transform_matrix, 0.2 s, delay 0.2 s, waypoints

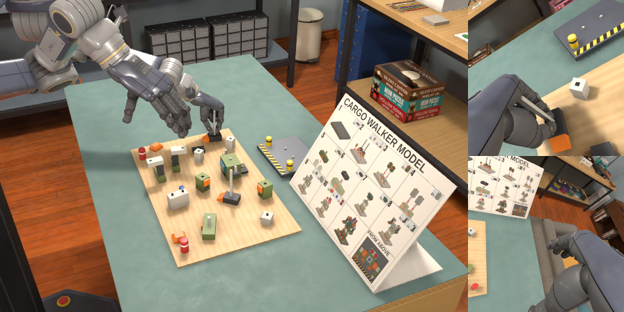R 483 -61 411, 0 0 -100, 100 0 0, 96, tips 15 -12 123, 21 106 124, 4 106 125, -13 107 122, -28 104 102. L 428 484 40, 10 -14 -99, -80 -60 0, 0, tips 15 -38 124, 17 -54 126, 6 -44 70, -10 -40 62, -21 -39 57. Base. Camera 827 -809 914, -20 78 -59, 97 25 -1
right matrix: 0.000 1.000 -0.002 0.483 1.000 0.000 -0.002 -0.061 -0.002 -0.002 -1.000 0.411; gripper: 0.096; thumb: 0.015 -0.012 0.123; index: 0.021 0.106 0.124; middle: 0.004 0.106 0.125; ring: -0.013 0.107 0.122; little: -0.028 0.104 0.102
left matrix: 0.586 -0.803 0.103 0.428 -0.792 -0.595 -0.136 0.484 0.171 -0.002 -0.985 0.040; gripper: 0.000; thumb: 0.015 -0.038 0.124; index: 0.017 -0.054 0.126; middle: 0.006 -0.044 0.070; ring: -0.010 -0.040 0.062; little: -0.021 -0.039 0.057
base: 0.000 0.000 0.000

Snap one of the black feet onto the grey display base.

right matrix: 0.000 1.000 -0.001 0.483 1.000 0.000 -0.001 -0.061 -0.001 -0.001 -1.000 0.411
left matrix: 0.586 -0.803 0.105 0.429 -0.792 -0.595 -0.135 0.484 0.171 -0.003 -0.985 0.056; thumb: 0.017 -0.047 0.120; index: 0.018 -0.044 0.121; middle: 0.006 -0.044 0.067; ring: -0.010 -0.040 0.060; little: -0.020 -0.040 0.055
